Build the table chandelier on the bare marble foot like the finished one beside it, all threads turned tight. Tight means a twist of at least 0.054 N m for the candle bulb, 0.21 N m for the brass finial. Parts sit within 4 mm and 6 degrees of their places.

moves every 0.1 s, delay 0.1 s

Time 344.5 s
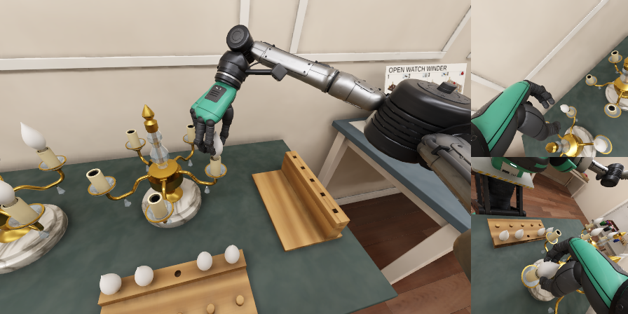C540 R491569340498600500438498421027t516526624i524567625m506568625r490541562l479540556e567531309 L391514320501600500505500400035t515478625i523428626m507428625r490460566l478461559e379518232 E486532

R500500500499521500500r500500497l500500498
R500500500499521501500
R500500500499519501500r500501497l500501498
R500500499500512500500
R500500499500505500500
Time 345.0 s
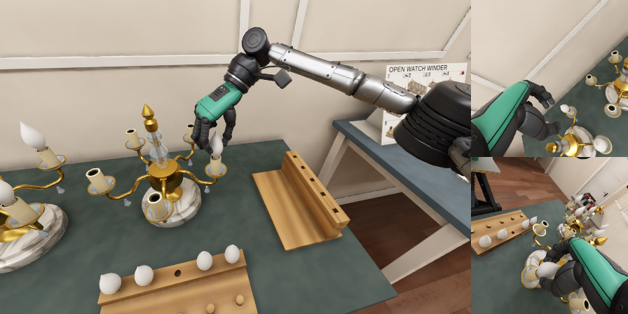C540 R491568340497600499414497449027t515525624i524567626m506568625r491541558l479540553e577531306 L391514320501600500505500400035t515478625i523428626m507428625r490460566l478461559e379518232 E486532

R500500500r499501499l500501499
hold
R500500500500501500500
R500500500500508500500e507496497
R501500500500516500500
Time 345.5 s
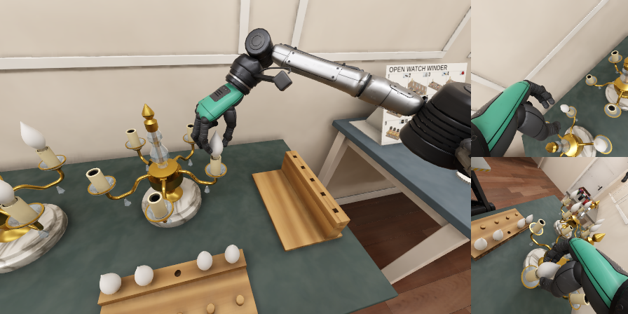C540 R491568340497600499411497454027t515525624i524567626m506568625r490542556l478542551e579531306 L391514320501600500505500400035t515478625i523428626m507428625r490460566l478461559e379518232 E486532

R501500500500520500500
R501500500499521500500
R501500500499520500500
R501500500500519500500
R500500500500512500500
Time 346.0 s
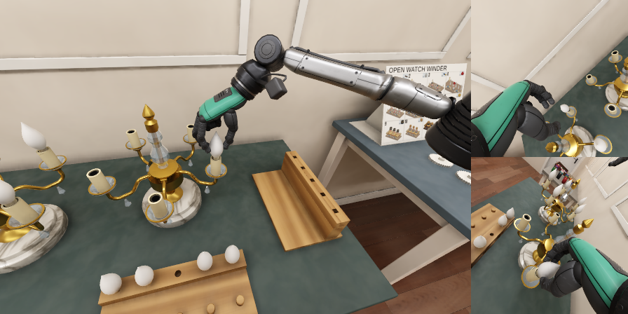C540 R491569340497600499401497484027t515526624i524567626m506568626r490542556l478542551e586529303 L391514320501600500505500400035t515478625i523428626m507428625r490460566l478461559e379518232 E486532

R500500500500505500500
hold
hold
hold
hold
R501500499499510500500e508494495
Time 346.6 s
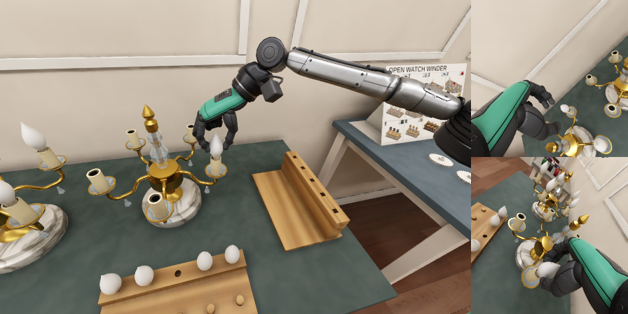C540 R491568340497600500400497495027t514526624i524567626m506568626r490542556l478542551e588529302 L391514320501600500505500400035t515478625i523428626m507428625r490460566l478461559e379518232 E486532

R501501499499521500500t503519494i498490497r500501499
R501501499499526500500
R501500500500524500500
R501500500500516500500
Rt505519495
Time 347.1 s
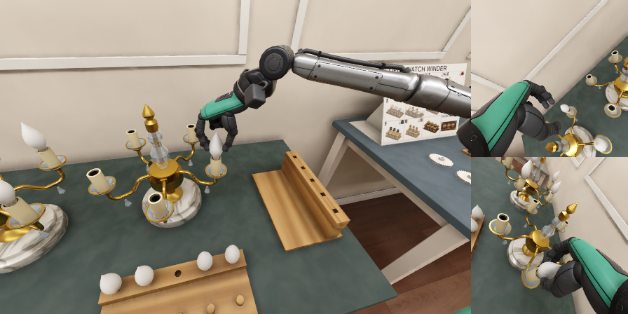C540 R491568340497600500404497528027t513526624i524567625m506568626r490543556l478542551e592525299 L391514320501600500505500400035t515478625i523428626m507428625r490460566l478461559e379518232 E486532

hold
hold
R501500500500507500500
R501501500499514500500
R501500500499517500500e502490497
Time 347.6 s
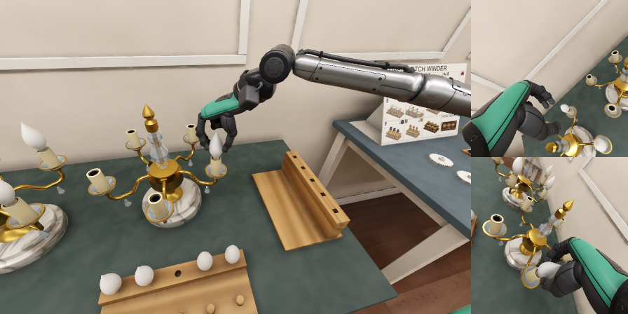C540 R491568340497600500407497536027t513526624i524567625m506568626r490543556l478542551e593525298 L391514320501600500505500400035t515478625i523428626m507428625r490460566l478461559e379518232 E486532

R501501501499516499500t507519495m499489496
R501500501500511499500
Rt510519495
hold
R501501502500501500500
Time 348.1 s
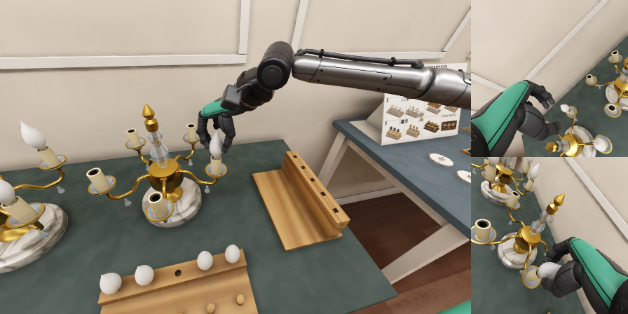C540 R491568339497600500415498552026t512527624i524566625m506569626r490543556l478542551e593521297 L391514320501600500505500400035t515478625i523428626m507428625r490460566l478461559e379518232 E486532

hold
R501500500500500500500
hold
Rt511519495
hold
R500500500500500500500
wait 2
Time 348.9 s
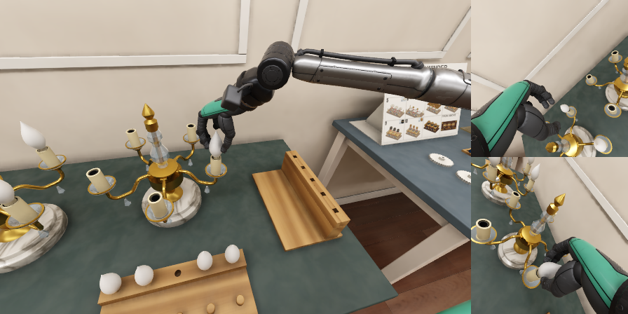C540 R491568339497600500414498551026t513527624i524566625m506569626r490543556l478542551e593521298 L391514320501600500505500400035t515478625i523428626m507428625r490460566l478461559e379518232 E486532

R501500500
Rt510518495 Li500501500
R501500501t505509498i499496499m500495498 L503504498500503500500t500506500i500495500m500494500
R502501502500500500500t499500500i500501500m500500501 L508510496500507500500t500507500i500493500m500493500
Rt500499500m500501500 L515520492500514500500
R501501501500499500500t500498500i500501500m500501500 L522529489500521500500
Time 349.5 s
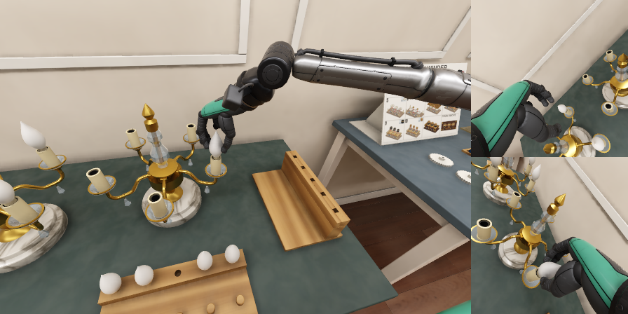C540 R491568339497600500414498551028t514526624i525567625m506570626r490543556l478542551e593521298 L392515319501600500501500400044t515482625i523424626m507424625r490460566l478461559e379519231 E486532

R501501501500498500500t500498500i500501500m500502499 L528538485500527500500
R501500501500497500500t500497500i500503500m500503500 L533544483500532500500
R500495500t500493500i499508500m500506500r500498503l500499503 L535548481500534500500
R500486499500499500500t501494500i499508499r500498506 L536548481500535500500
R500472499i499505499m500502499r500498506l501497504 L536548480500535499500
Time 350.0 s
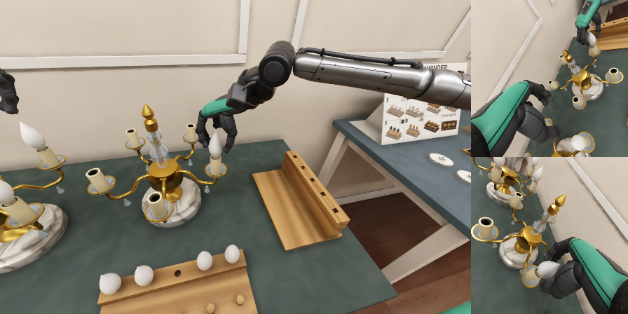C540 R492568340497600500412498548037t514521624i525573626m506574626r490542557l478541552e593522297 L406535312500600500454500411048t515485625i523421626m507421625r490460566l478461559e375529222 E486532

R501459500i499501500r500500502l501498503 L536548480500535499500e498510491
R510451503500503500500i500499501r500500502l501499503e501483494 L535549480500534499500e500508497
R524450508500507499500r500500502e508483489 L535548481500534500500e501509504
R537452513500511499500i500499500r500499503l500500502e515486485 L536548481500535500500e501511508
R546458515500514500500r500500502 L537549481499535500500e502513515
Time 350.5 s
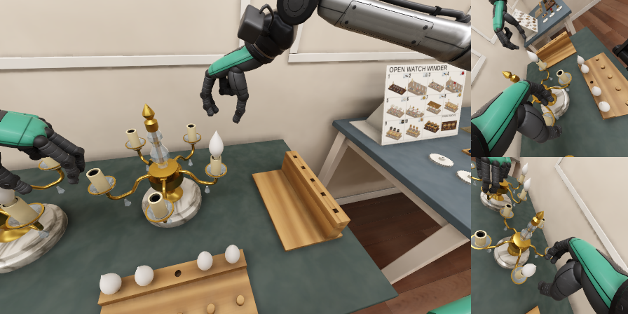C540 R498545342498600500415498553044t515517624i524577626m506576625r490540564l479539558e594515295 L426562301499600501409499459048t515485625i523421626m507421625r490460566l478461559e374534219 E486532

R550462517500515500500r500500502l500500502 L536548481499534499500e504514520
R551466519500516499500 L535547481500534499500
R552468519500516499500 L535547481500534500500
R553470519500516499500 L534547481500533500500
R554471519499516499500e509496489 L531540484500529500500
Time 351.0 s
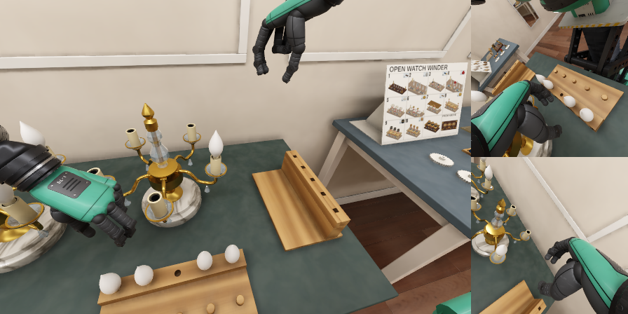C540 R521528350498600501431498572044t515517624i524576625m506576625r490540566l479539560e603513287 L443585292499600500401499513048t515485625i523421626m507421625r490460566l478461559e377542229 E486532

R554473519499516499500e507494490 L524532487500523500500
R547477517500515499500e504494493 L517522491500517500500
R537482513500512499500e502496496 L511515493500511499500
R526488510500509498500e500497498 L506509496500506499500
R518492507500506499500e500498499
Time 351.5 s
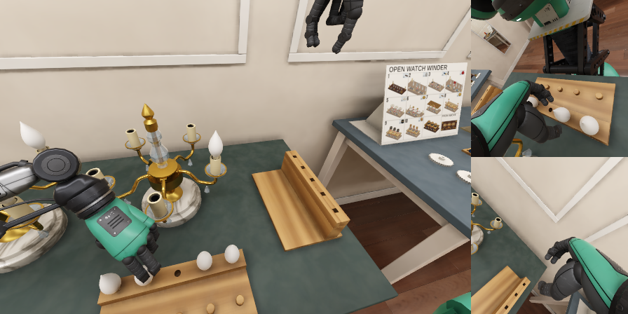C540 R548515359499600500454500589044t515517624i524576625m506576625r490540566l479539560e606511283 L455601286500600500413500550048t515485625i523421626m507421625r490460566l478461559e381549239 E486532

R510495504e500498499 L501501500500501500500
L500499500
hold
hold
R500500500 L500501500t500497500i500501500
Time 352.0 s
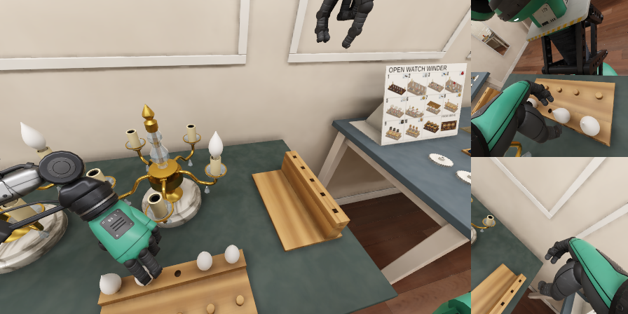C540 R551514361499600500457500590044t515517624i524576625m506576625r490540566l479539560e606510283 L455602286500600500414500552048t515485625i523421626m507421625r490460566l478461559e382550240 E486532

L500507499t500496500
L499515498t500492499i500503500m500503500r500500499l501500499
L499520498t500499500m500502500r500500501l501500500
L499522499t500498500r500500501
L500518500t500503500i500501500m500501500l500500501
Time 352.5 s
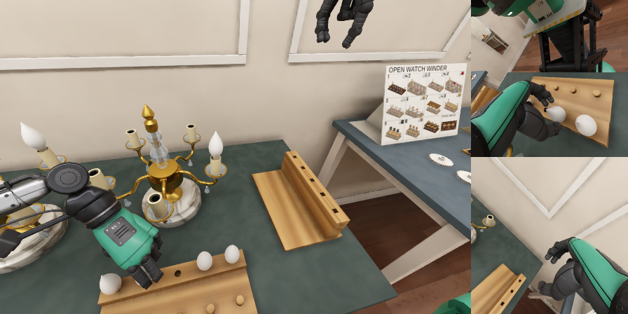C540 R551514361500600500457500590044t515517624i524576625m506576625r490540566l479539560e606510283 L455608285500600500414500551041t515479624i523424626m507423625r490460566l479461559e382552239 E486532

L500513500
hold
R500500499
hold
L500500500
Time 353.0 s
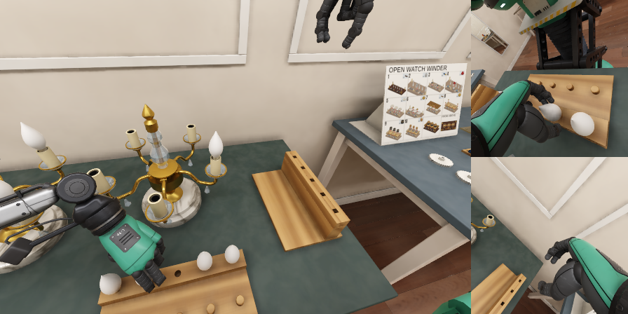C540 R551514361500600500457500590044t515517624i524576625m506576625r490540566l479539560e606510283 L455613285500600500414500551042t515482624i523425626m506424625r490460566l479461560e382554239 E486532

Lt500497500i500504500m500502500
L500500499t500492500i500506500m500508500
Lt500495500i500506500m500510500
Lt500496500i500506500m500505500
Lt500499500i500501500m500499500
Lt500493499i500502499m500501499r500500499l500500499
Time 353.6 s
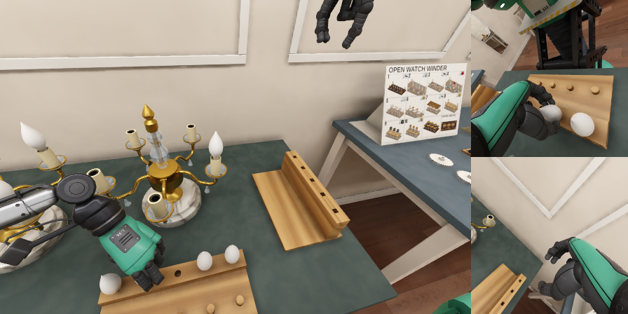C540 R551514361500600500457500590044t515517624i524576625m506576625r490540566l479539560e606510283 L455613285500600500414500551031t515477625i524431626m507432625r490460566l479461560e382554239 E486532

Lt501488497i500505498m500504498r500500497l501500497
Lt501491498
Lt501491498i499506499m500506499r500500497l501499497
Lr500500497l501500497
Lr500500497l500500498
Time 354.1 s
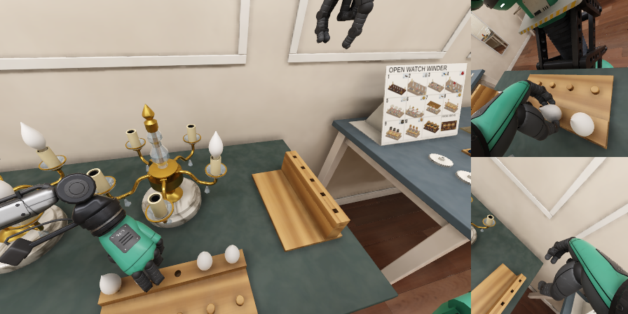C540 R551514361500600500457500590044t515517624i524576625m506576625r490540566l479539560e606510283 L455613285500600500414500551028t515475624i524431625m507432625r490460563l479461557e382554239 E486532

Lr500500497l500500498
hold
Lr500499497l500499498
L500498500
L500491500
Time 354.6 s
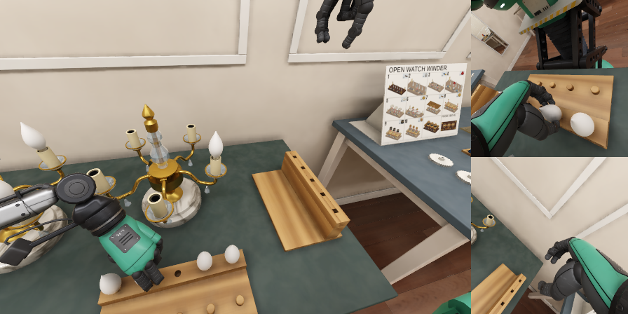C540 R551514361500600500457500590044t515517624i524576625m506576625r490540566l479539560e606510283 L455613285500600500414500551028t515475624i524432625m507432625r490459558l479460553e382554239 E486532

L499480500r500499498l500499499
L498465500500499500500e496485500
L497453501500496500500e494480498
L493443506500490500500r499499499l500499499e493479494
L488440511499484500500t501489498e493479491
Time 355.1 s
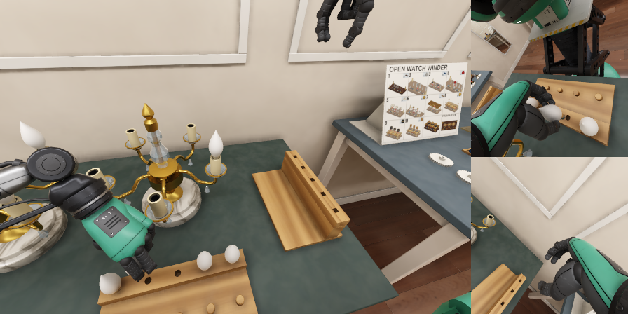C540 R551514361500600500457500590044t515517624i524576625m506576625r490540566l479539560e606510282 L454599285500600501413500549028t516475624i524432625m507432625r490458556l478459552e381548238 E486532

L482442517499476500500t501487497i499507499m499506498
L478449521500469500500t501486496i499507498r500499500
L477458524500465500500
L477467525500464501500
L478474526500464501500t501487497m500507497
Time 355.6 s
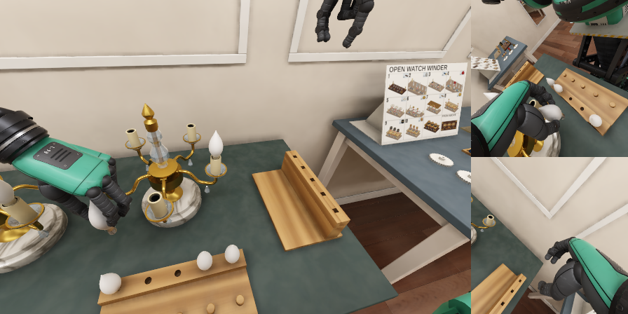C540 R551514361500600500457500590044t515517624i524576625m506576625r490540566l479539560e606510283 L445572294500600500400500507028t516475624i524432625m506432625r490457556l478458551e377539231 E486532

L480478527500464500500t500488498m500506498
L482481527500464500500t500487497e498490492
L483484527500465501500t501486497m500506498e499490496
L484486527500465501500e500491500
L486489528500464501500
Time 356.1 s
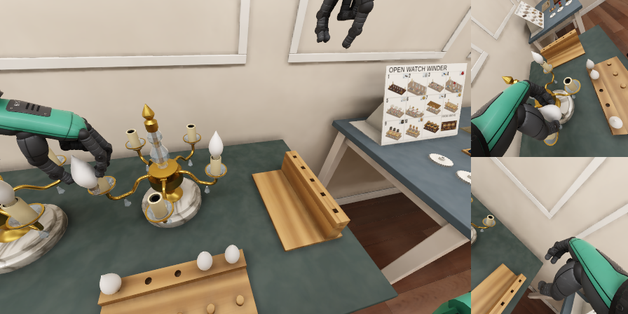C540 R551514361500600500457500590044t515517624i524576625m506576625r490540566l479539560e606510283 L435561308499600499416499446028t515475624i523432625m506432625r490457556l478458551e376534227 E486532

L487491529500464501500
L488492529500464501500
L490493529500464501500
L491494530500464501500
L492495531500464501500
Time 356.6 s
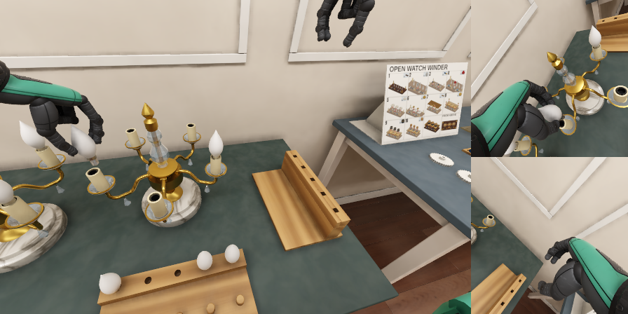C540 R552513361500600500457500590044t515517624i524576625m506576625r490540566l479539560e606510282 L428556322500600498465498407028t515475624i523432625m506432625r490457556l478458551e377531232 E486532

L494497531500464501500e513488528
L495499531500464501500
L496499531500464501500
L498501532500464501500
L499501533500464501500
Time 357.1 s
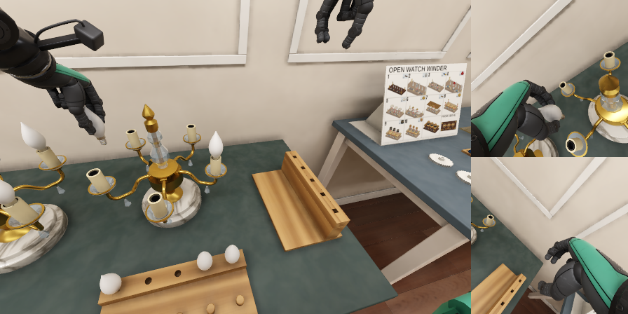C540 R551514361500600500457500590044t515517624i524576625m506576625r490540566l479539560e606510283 L424554340502600498533497406028t515475624i523432625m506432625r490457556l478458551e384526247 E486532

L500502533499465501500
L502503533499465501500
L504504533499464501500e548492540
L504506532499465501500e554492538
L505506527500471501500
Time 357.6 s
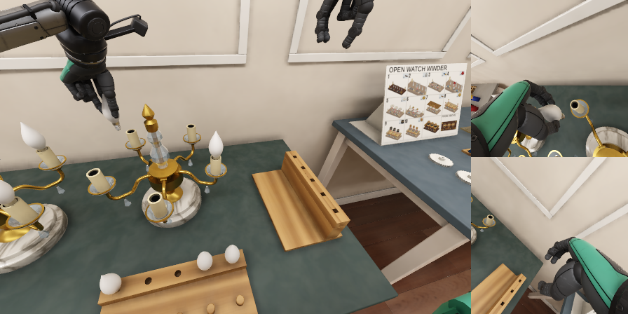C540 R551514361500600500457500590044t515517624i524576625m506576625r490540566l479539560e606510282 L424555357503600498583496444028t515475624i523432625m506432625r490457556l478458551e403523267 E486532

L505506522500478501500
L503506515500484501500
L502506509500490501500t500487497i499506499
L501504504500495501500t500489497m500505498
Lt500490498i500505499m500504499
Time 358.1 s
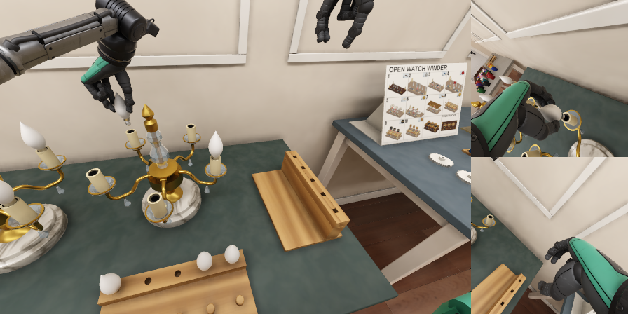C540 R551514361500600500457500590044t515517624i524576625m506576625r490540566l479539560e606510282 L426558366503600498596497472028t515475624i523432625m506432625r490457556l478458551e424522278 E486532

hold
L500500499
Li499505499m500505498
hold
L499505500499500500500
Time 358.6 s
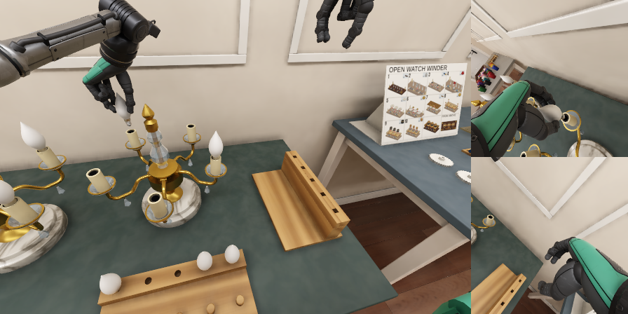C540 R551514361500600500457500590044t515517624i524576625m506576625r490540566l479539560e606510282 L426558366503600499596497473028t515475624i524432625m506432625r490457556l478458551e426522279 E486532

L498509499498500500500
L498510499498500500500
L499507500
L500506500
L501507500
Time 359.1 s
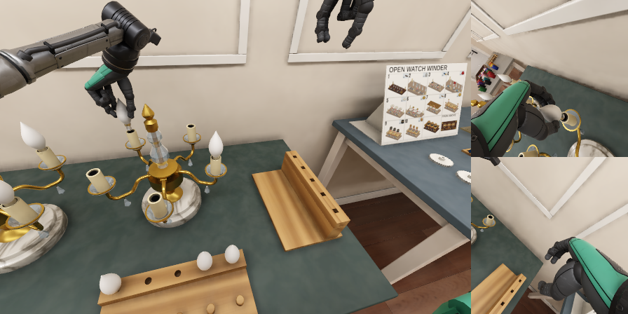C540 R551514361500600500457500590044t515517624i524576625m506576625r490540566l479539560e606510282 L425562366503600496596496473028t515475624i524432625m506432625r490457556l478458551e426524279 E486532

L500507499
L500507499
L500504500
L500502500
Lt502490498
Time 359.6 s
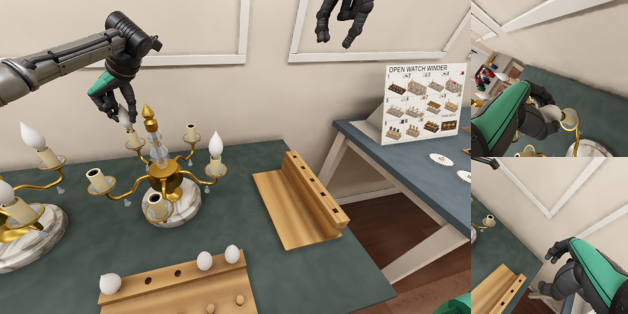C540 R551514361500600500457500590044t515517624i524576625m506576625r490540566l479539560e606510283 L425566366503600496596496473028t514475624i524432625m506432625r490457556l478458551e425526279 E486532

hold
L500500500500503499500
L500500501500521499500
L500500501501541499500e453501480
L499500500501553499500
L500500499501556498500t502487497i499506499
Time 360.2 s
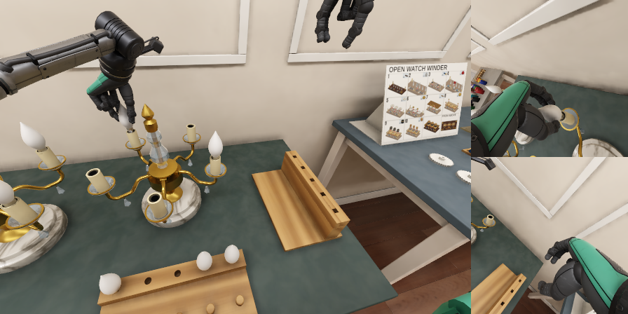C540 R551514361499600500457500590044t515517624i524576625m506576625r490540566l479539560e606510282 L425566366502600496585496447028t515475624i524432625m506432625r490457556l478458551e415526275 E486532

L500500500501557498500t501486496i499507498m500506498e463509475
L501501500502557498500t501485496
L501500500502556498500
L501500500502555498500
L500501500502554498500t501486497
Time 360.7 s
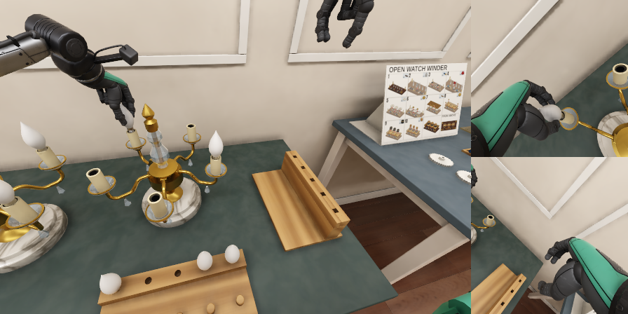C540 R551514361500600500457500590044t515517624i524576625m506576625r490540566l479539560e606510283 L425566366500600496502496400028t516475624i523432625m506432625r490457556l478458551e399531265 E486532

L500501500502553498500
L501500499502539499500
L501500499501519499500
L501500499500505500500
hold
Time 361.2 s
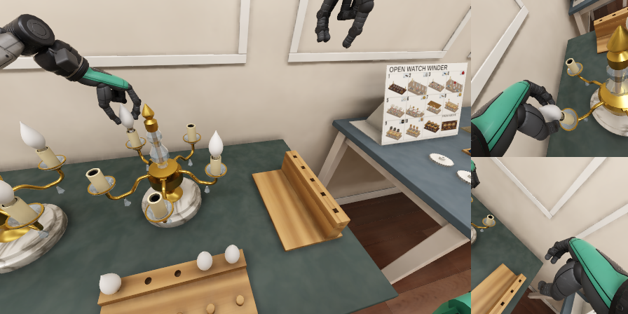C540 R551514361500600500457500590044t515517624i524576625m506576625r490540566l479539560e606510282 L425566366501600499435499424028t515475624i523432625m506432625r490457556l478458551e404535269 E486532

Lt501487497
L500501500500499500500t501494499i500503499m500503499
L500500500500498500500t500501500i500499500m500499500
L500500500500497501500
L500500500500497501500t500501500i500498500m500498500
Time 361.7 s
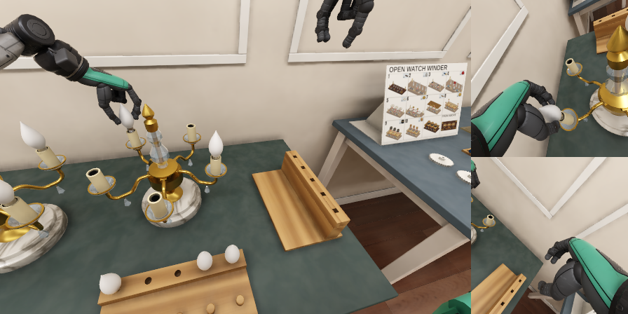C540 R551514361500600500457500590044t515517624i524576625m506576625r490540566l479539560e606510282 L425566366501600498436499423030t515476624i524431625m506431625r490457556l478458551e404535269 E486532

Lt501502500i500498500m500498500
L500500500500499500500t501504500i500496500m500496500
Lt500504500i500496500m500496500r500502503l500502503
Lr500503504l500501503
Lr500500505l501502506
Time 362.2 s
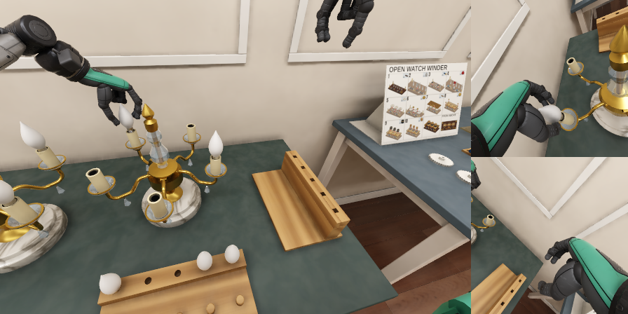C540 R551514361500600500457500590044t515517624i524576625m506576625r490540566l479539560e606510282 L425566366500600498438499422039t515480624i524426625m506426625r490458558l478459552e404535269 E486532

L500499499500500499500r500500503l501500504
L499498499501499498500r500500502l500500503
L498498499500485498500r500500502l500500502e487498490
L498499499499465499500r500500502
L500500499499451501500r500500502
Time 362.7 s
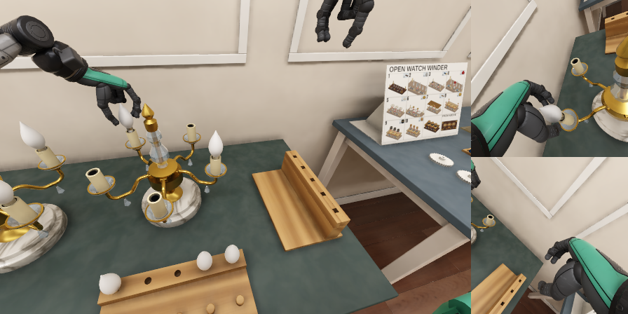C540 R552514361500600500457500590044t515517624i524576625m506576625r490540566l479539560e606510282 L425565366502600498450500414041t515481624i524426625m506426625r490459563l478460558e402534267 E486532

L501499499499447501500r500500502l501500501
L501499500499446501500
L501500501499445501500r500501501l500501501e515485512
L501500501499445501500r500501501
L500499500499444501500
